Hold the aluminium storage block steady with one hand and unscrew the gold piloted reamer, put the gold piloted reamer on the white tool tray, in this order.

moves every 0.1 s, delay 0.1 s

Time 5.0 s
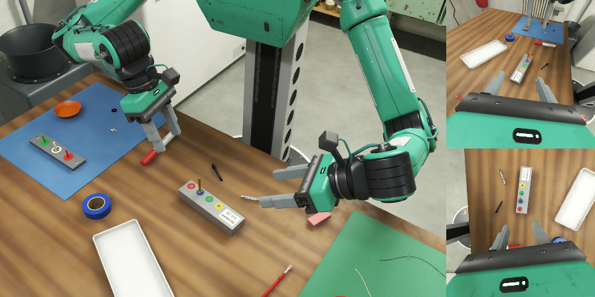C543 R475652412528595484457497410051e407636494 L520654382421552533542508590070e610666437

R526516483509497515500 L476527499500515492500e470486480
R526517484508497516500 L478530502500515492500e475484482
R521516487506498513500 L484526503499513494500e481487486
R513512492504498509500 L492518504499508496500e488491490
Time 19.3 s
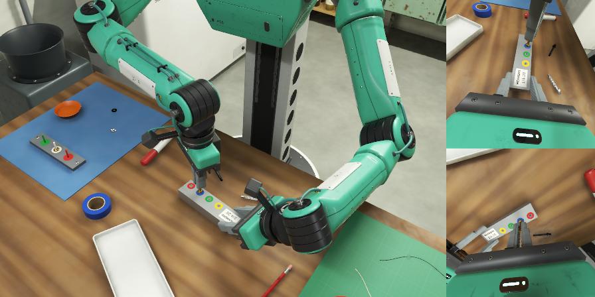C543 R489673403500600500445500583005e430617476 L504682387441561553567500574040e594663430

R500499501499443500500
R500499501499443500500
R500498501500444500500e502495499
R500498501500444500500
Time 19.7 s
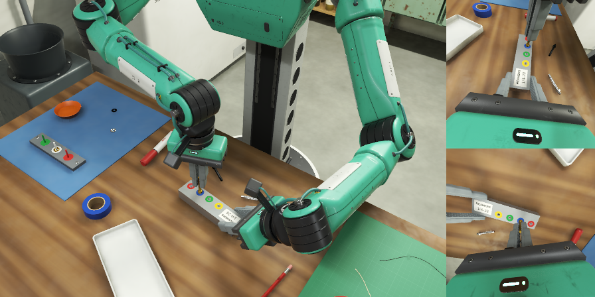C543 R489673403500600500401500514005e430615476 L504682387441561553567500574040e594663430

R500499501500448500520
R500499501500467500500
hold
hold
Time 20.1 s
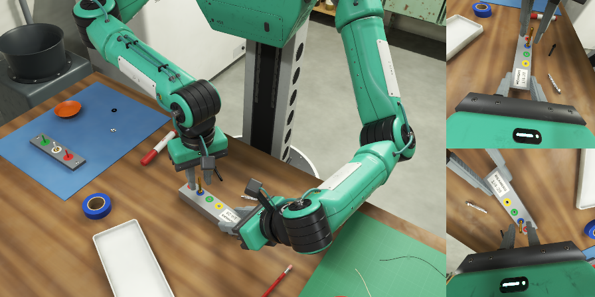C543 R489673403500600500411500455025e430614475 L504682387441561553567500574040e594663430

hold
hold
R499498502499523500500
R499498502499546500500e500500500
R499499502500555500500
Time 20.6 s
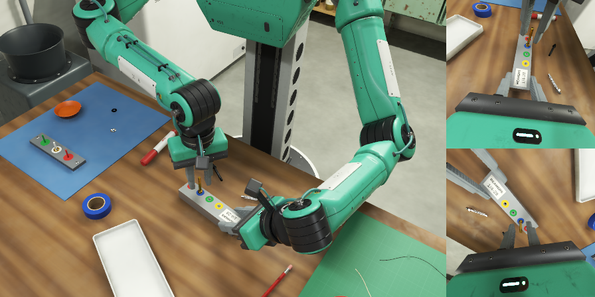C543 R489673403500600500403500477025e430614476 L504682387441561553567500574040e594663430

R500499501500555500500
R500499501500557500500
R500499502500556500500e503503499
R500500502500556500500
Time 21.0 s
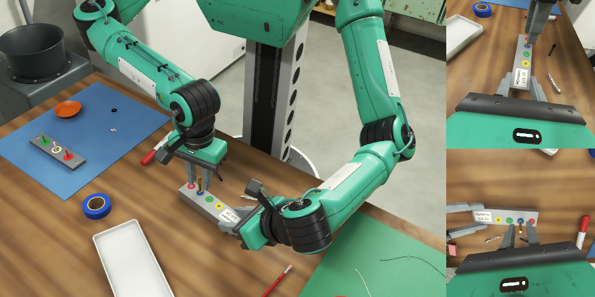C543 R489673403500600500417500556025e430616476 L504682387441561553567500574040e594663430

R500499501499556500500
R500499501500556500500e503505500
R499499502500556500500
R500499502500557500500
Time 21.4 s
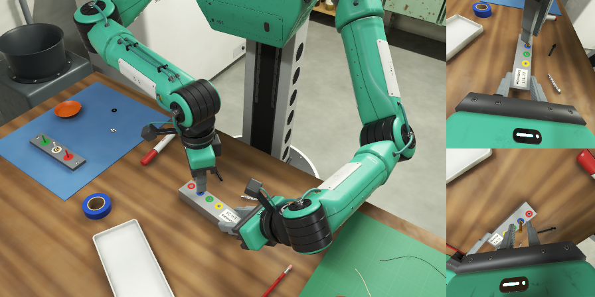C543 R489673403500600500485500599025e430617476 L504682387441561553567500574040e594663430

R500499502500556500500e503504499
R500499501500556500500
R499499501500556500500
R500499502500556500500e503505500
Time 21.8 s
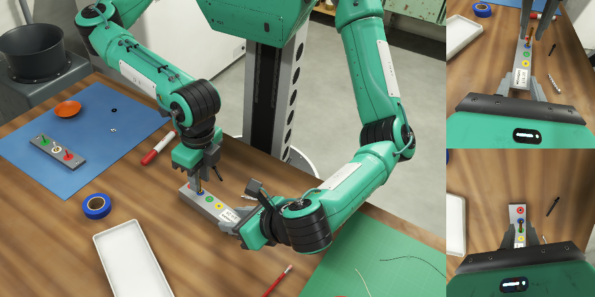C543 R489673403500600500563500577025e430619476 L504682387441561553567500574040e594663430

R500499502500556500500
R499499502500557500500
R499499502500556500500
R500499501500557500500e503505500
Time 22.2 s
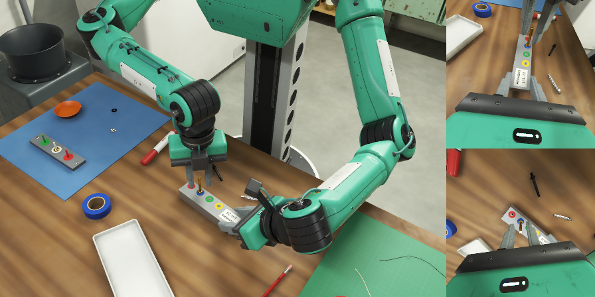C543 R489673403500600500600500506025e431622476 L504682387441561553567500574040e594663430

R500499501500556500500
R499499501500556500500
R500499502500556500500
R500499502499557501500e504506500
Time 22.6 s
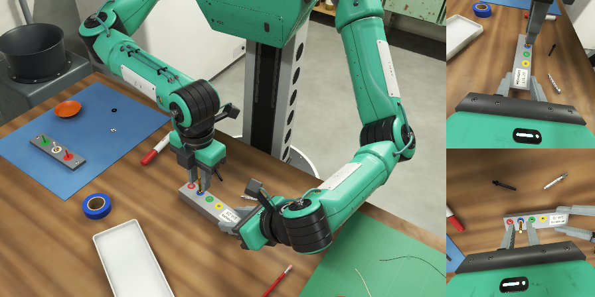C543 R489673403500600501572500430025e431624477 L504682387441561553567500574040e594663430

R500499502499556501500
R499499501500556500500
R500500501500555499500e505508500
R500499502500556500500
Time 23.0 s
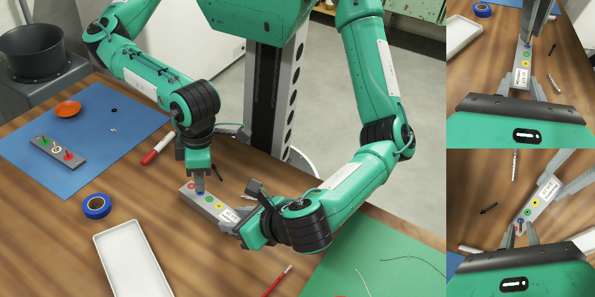C543 R489673403500600501497501400025e433628477 L504682387441561553567500574040e594663430

R500498502499553500475
R500499502499535500500
R500500501500514500500
R500499501
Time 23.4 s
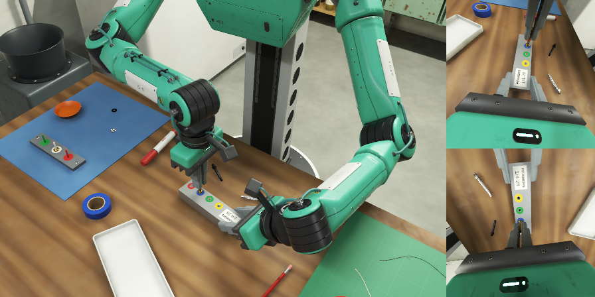C543 R489673403500600500439500420005e434631478 L504682387441561553567500574040e594663430

hold
hold
R500499501500500500500
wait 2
R500499501500477500500e499492498
R500499501500454500500
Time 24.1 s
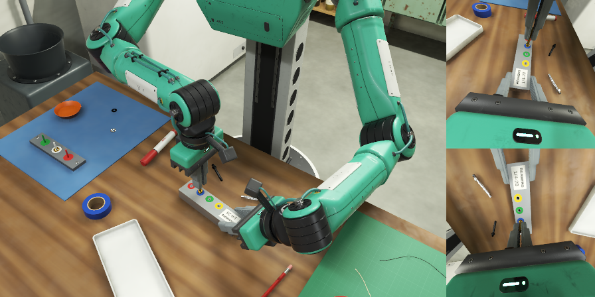C543 R489673403500600500441500419005e434631477 L504682387441561553567500574040e594663430

R500499501500444500500
R500499502500443500500
R500499502500444500500e499491498
R500499501500443500500
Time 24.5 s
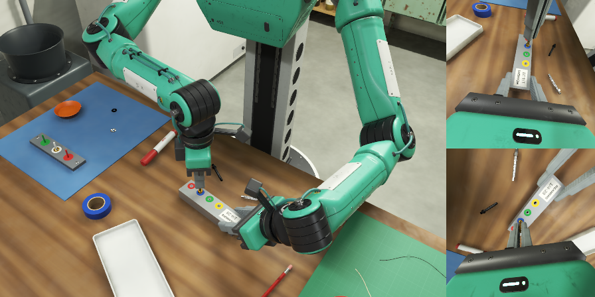C543 R489673403500600500519500402005e433628477 L504682387441561553567500574040e594663430

R499499501500443500500
R499499501500444500500e500492498
R499499501500444500500
R499499501500444500500
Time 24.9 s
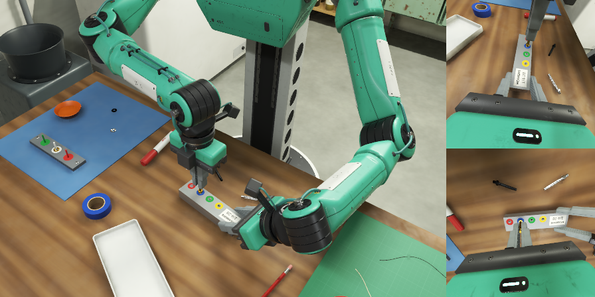C543 R489673403500600500586500448005e431624477 L504682387441561553567500574040e594663430

R499499501500444500500e501493498
R499499501500444500500
R499499502500443500500
R500499502500444500500e500493499
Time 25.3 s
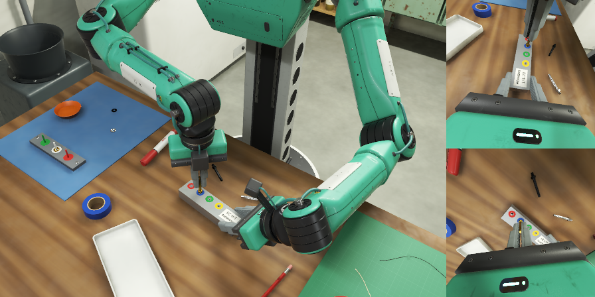C543 R489673403500600500596500528005e431621476 L504682387441561553567500574040e594663430

R500499502500443500500
R499499501500443500500
R499499501500443500500
R499499501499444500500e500493499
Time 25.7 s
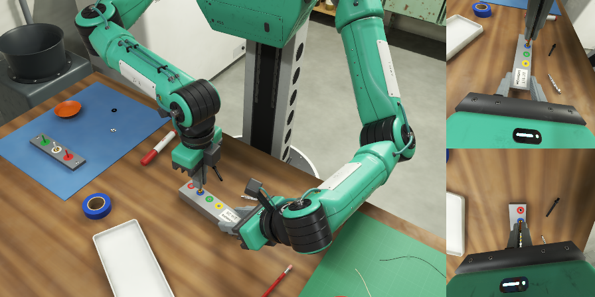C543 R489673403500600501544499590005e430619476 L504682387441561553567500574040e594663430

R500499502499443500500
R500499501500443500500
R500499501500444500500
R500499501500443500500e502496499
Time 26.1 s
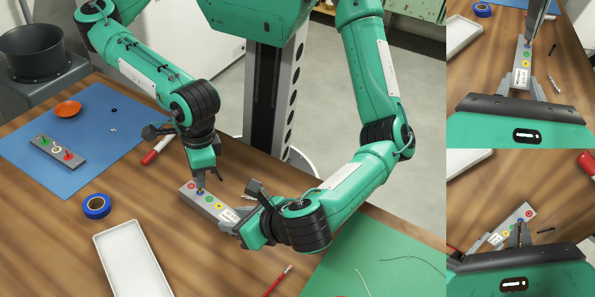C543 R489673403500600501463500593005e430617476 L504682387441561553567500574040e594663430

R499499501499443500500
R499499501500443500500
R499499501500445500500e502497499
R500499501500444500500
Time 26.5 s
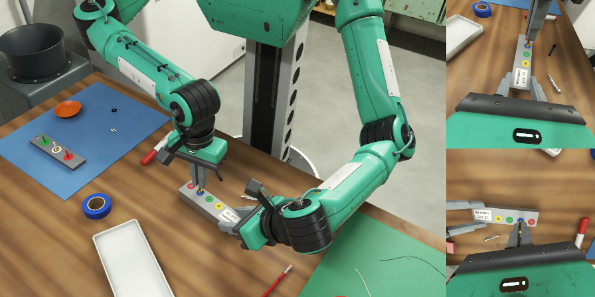C543 R489673403500600500406500535005e430615476 L504682387441561553567500574040e594663430

R500499501500443500500
R500499501500447500520e501497500
R500499501500467500500
hold
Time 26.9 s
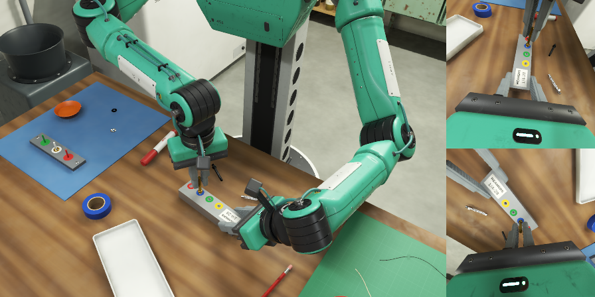C543 R489673403500600500409500459021e430614475 L504682387441561553567500574040e594663430

R500498502
hold
hold
hold
R500499502499523500500
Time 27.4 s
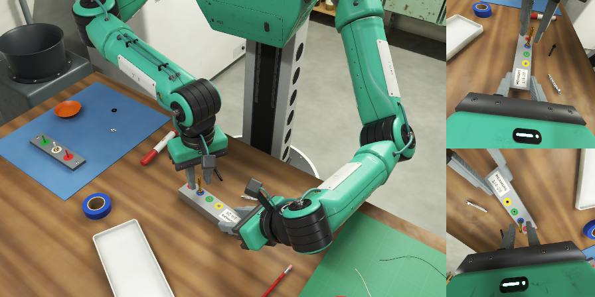C543 R489672403500600500411500455025e430613475 L504682387441561553567500574040e594663430

R500499502499546500500
R499499501500556500500e502503500
R499499501500556500500
R500499501500556500500
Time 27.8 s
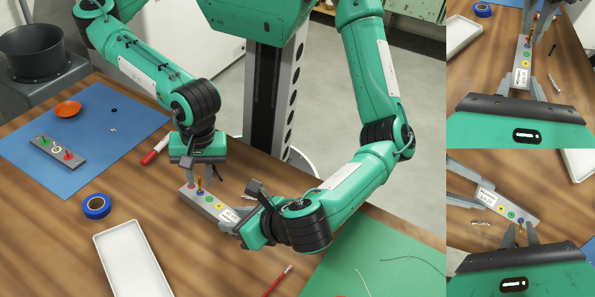C543 R489673403500600500400500507025e430614476 L504682387441561553567500574040e594663430

R500499502500556500500e502503500
R500499502499556500500
R500499501499556500500
R500500501500556500500
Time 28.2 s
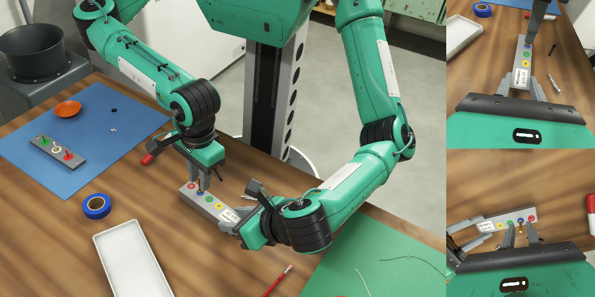C543 R489672403500600500438500578025e430615476 L504682387441561553567500574040e594663430

R499499501500557500500e504505499
R499499502500556500500
R499499502500556500500e502503500
R500499502500556500500
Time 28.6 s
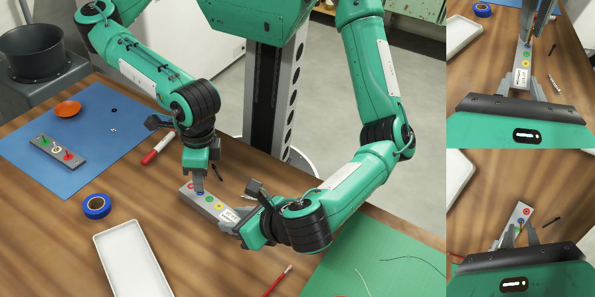C543 R489672403500600500516500599025e430618476 L504682387441561553567500574040e594663430

R500499501500557500500
R500499502500556500500e503506500
R500499502500557500500
R499499502500557500500
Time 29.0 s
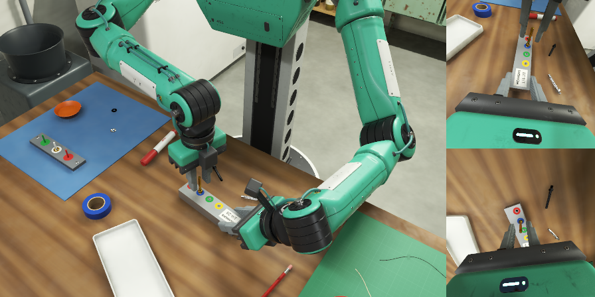C543 R489673403500600500584500555025e431620476 L504682387441561553567500574040e594663430

R500499501500556500500e503505500
R500499501499556500500
R500499501499557500500
R499500502500557500500e503506500
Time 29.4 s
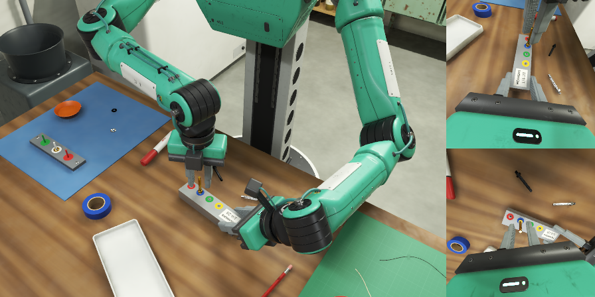C543 R489672403500600500597500476025e431622476 L504682387441561553567500574040e594663430

R499499502500556500500
R500499502500556500500
R500499502500556500500
R500499501500557500500e504507501
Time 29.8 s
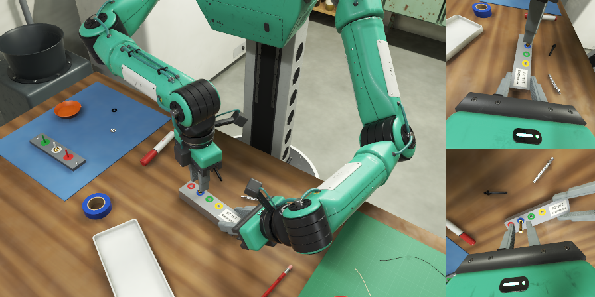C543 R489673403500600500547500412025e432625477 L504682387441561553567500574040e594663430

R500499501499556500500
R500499501499556500500
R500499502500552500475
R500499502500534500500e504503499
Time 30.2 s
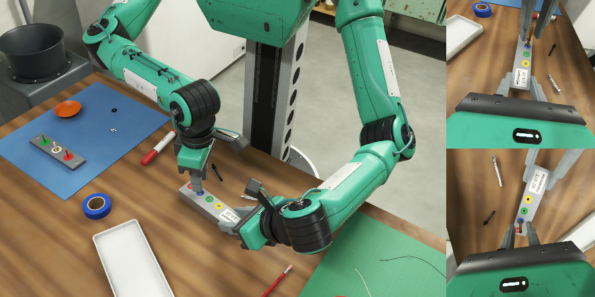C543 R489673403500600500466500406025e433629477 L504682387441561553567500574040e594663430

R500499502500515500500
hold
hold
hold
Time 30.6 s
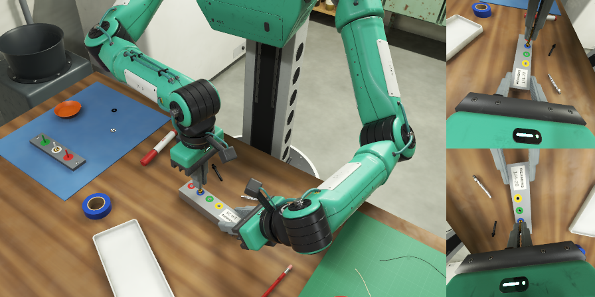C543 R489673403500600500438500421005e433630477 L504682387441561553567500574040e594663430

hold
R499499501500477500500
R499499501500454500500
R499499501500444500500
R499499501500443500500e498489498
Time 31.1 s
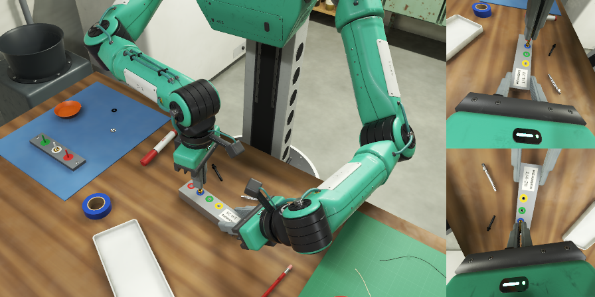C543 R489673403500600500467500406005e433629477 L504682387441561553567500574040e594663430

R499499501500444500500
R499499501500444500500
R500498501500443500500e500490498
R500499501500444500500
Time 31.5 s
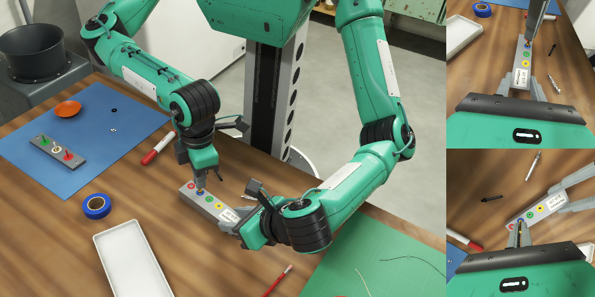C543 R489673403500600500548500412005e432625477 L504682387441561553567500574040e594663430

R500499501500443500500
R499498502500444500500
R499498502500443500500e499493499
R500498501500444500500
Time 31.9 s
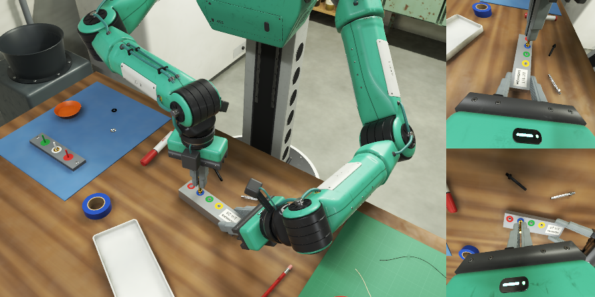C543 R489673403500600500597500477005e431622476 L504682387441561553567500574040e594663430

R500498501500444500500
R500498501500444500500e501493499
R500498501500443500500
R500498501500444500500
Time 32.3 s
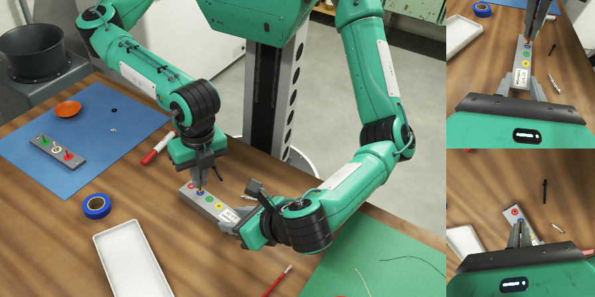C543 R489673403500600500582500557005e430620476 L504682387441561553567500574040e594663430

R500498502500444500500e501495499
R500498502499444500500
R499498501500444500500
R499498501500444500500e501494499
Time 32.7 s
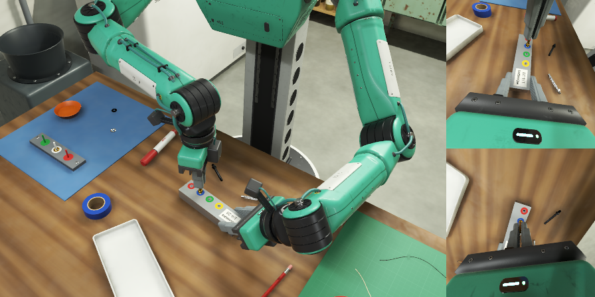C543 R489673403500600500513500599005e430617476 L504682387441561553567500574040e594663430

R500498501500444500500
R500498502500444500500
R500498502500444500500
R500499501500444500500e501495500
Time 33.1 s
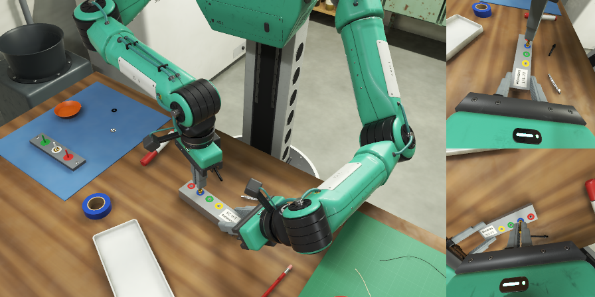C543 R489672403500600500436500577005e430616476 L504682387441561553567500574040e594663430

R499498501500444500500
R499498501500444500500
R499498502500443500500
R500498502500447500520e501497500
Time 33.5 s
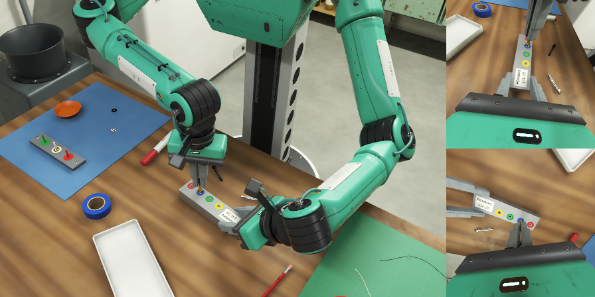C543 R489672403500600500400500504005e430614476 L504682387441561553567500574040e594663430

R500498502500467500500
R500499501500487500500
R500500501
hold
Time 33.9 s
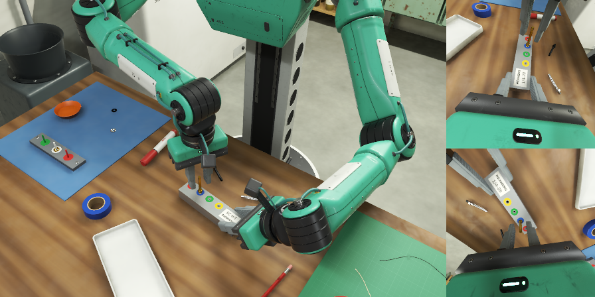C543 R489672403500600500411500455025e430613475 L504682387441561553567500574040e594663430

hold
R499499502500524500500
R499499502500547500500
R500499502500556500500e502504500
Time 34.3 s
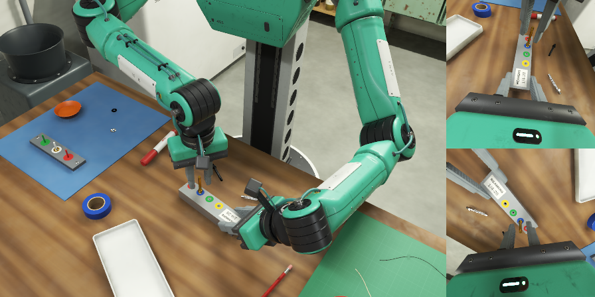C543 R489672403500600500403500476025e430614475 L504682387441561553567500574040e594663430

R500499501499556500500
R500499501499556500500e502501499
R499499502500556500500
R499498502500557500500
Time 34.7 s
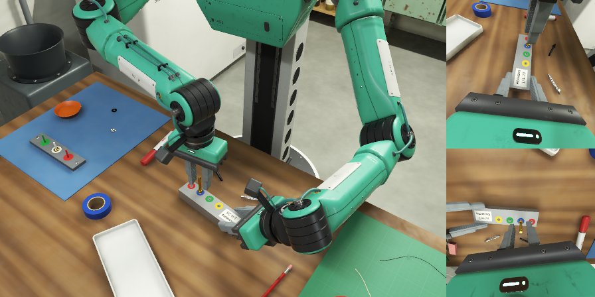C543 R489672403500600500417500555025e430615476 L504682387441561553567500574040e594663430

R500499502500556500500
R500499501500556500500e503502499
R500500501500556500500
R500499501500556500500
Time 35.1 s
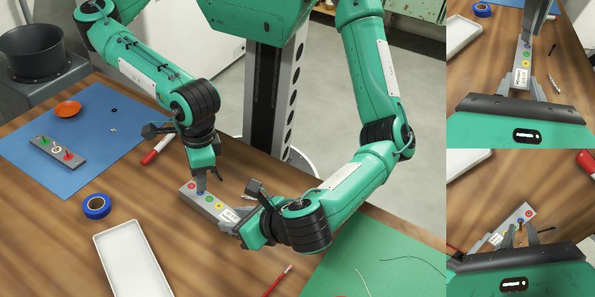C543 R489672403500600500485500599025e430616476 L504682387441561553567500574040e594663430

R500499502500556500500
R499498502500556500500e502504500
R499499502500557500500
R500499501500557500500
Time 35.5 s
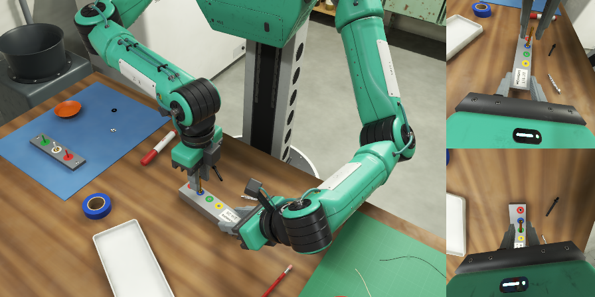C543 R489672403500600500562500578025e430618476 L504682387441561553567500574040e594663430

R500500501500557500500
R500499501500556500500e503505500
R499499502500555500500
R500499502500557500500
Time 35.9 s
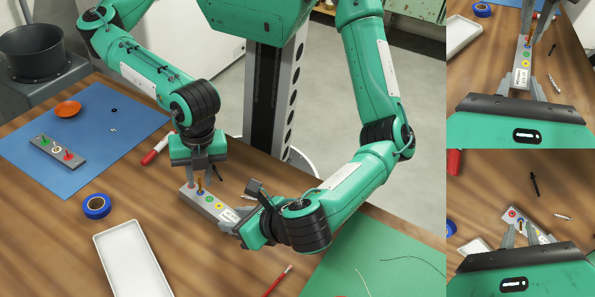C543 R489672403500600500600500507025e431621476 L504682387441561553567500574040e594663430

R500499502500557500500e503506500
R500499501500557500500
R499498501499556500500
R500499502499556500500e503507500
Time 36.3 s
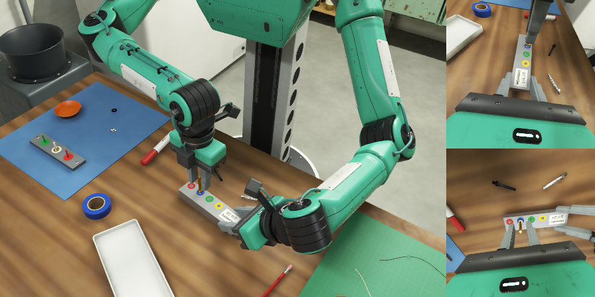C543 R489672403500600501572500430025e431623476 L504682387441561553567500574040e594663430

R500500502500556500500
R499499501500556500500
R499499501500556500500e504507500
R500499502500557500500
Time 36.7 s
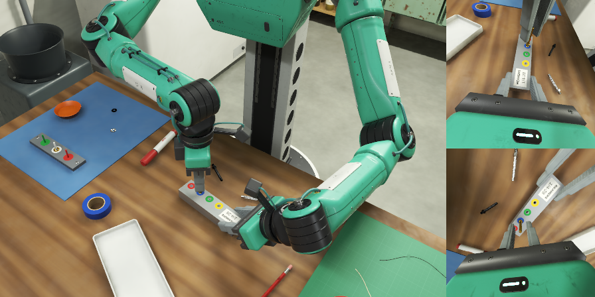C543 R489672403500600500496500400025e432627477 L504682387441561553567500574040e594663430

R500499502500552500475
R500499502500534500500
R500499501500515501500
hold
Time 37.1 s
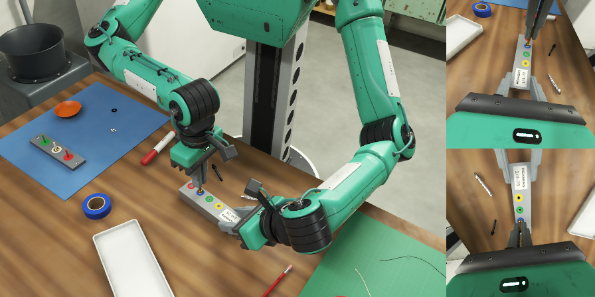C543 R489672403500600500440500420005e433630477 L504682387441561553567500574040e594663430

hold
R500499501500476500500e499493499
R500499501500453500500
R500499501500444500500
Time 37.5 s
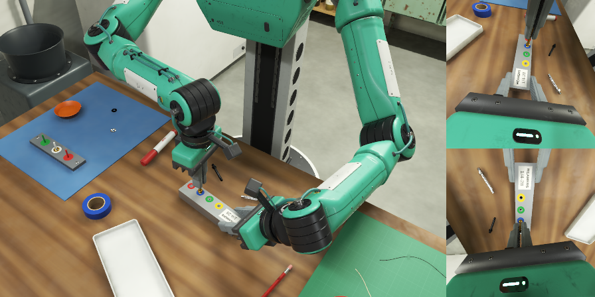C543 R489672403500600500458500409005e433629477 L504682387441561553567500574040e594663430

R500499501500444500500
R500499501500443499500e498491499
R500499502500444500500
R500499502500443500500
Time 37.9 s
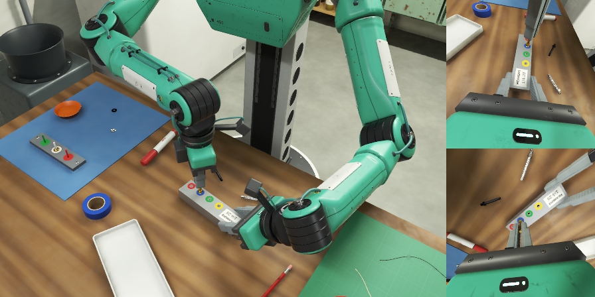C543 R489672403500600500539500408005e432626477 L504682387441561553567500574040e594663430

R500499502500444500500e500492498
R499499501500443500500
R499499501500443500500
R499499501500444500500
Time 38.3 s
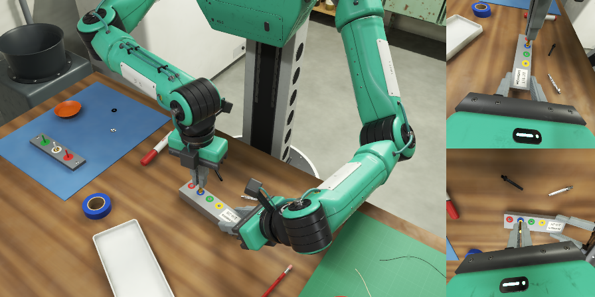C543 R489672403500600500594500467005e431622476 L504682387442561553567500574040e594663430

R499499501500443500500e501493498
R499499501500443500500
R499499501500443500500
R499499502500443501500e501494499
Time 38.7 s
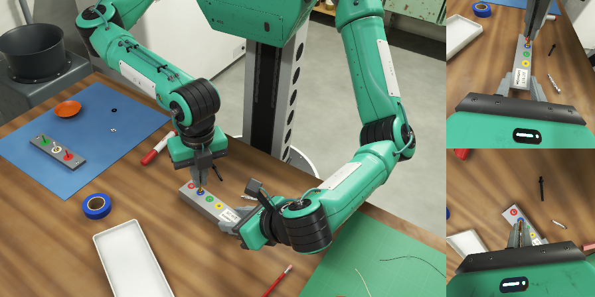C543 R489672403500600500588499548005e430620476 L504682387441561553567500574040e594663430

R499499502500444500500
R499499501500444500500
R499499501500443500500e501493499
R499499501499443500500
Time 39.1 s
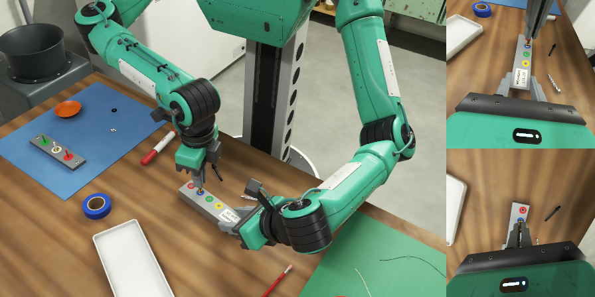C543 R489672403500600500524499597005e430618476 L504682387441561553567500574040e594663430

R499499501499444500500
R500499501500445500500
R500499501500444500500e502496499
R500499501499444500500
